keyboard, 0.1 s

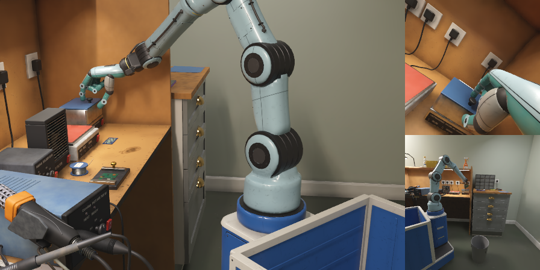R -390 387 1681, -40 92 4, -91 -40 11, 27, tips 18 25 148, 18 87 149, 8 51 87, -12 49 77, -25 47 70. Camera 1282, 0 29 96, 100 0 0

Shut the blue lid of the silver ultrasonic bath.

> d2 r13 s1 z4
